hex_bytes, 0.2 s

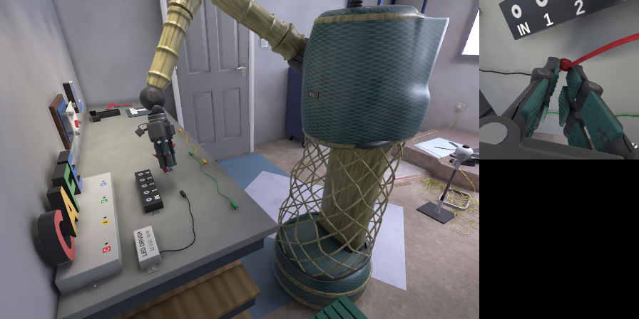R -272 401 763, 17 93 -34, 14 31 94, 12. Base. Camera 516, -1 46 89, 100 2 0

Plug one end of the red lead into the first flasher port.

89271D7E272698162DFFF800800800
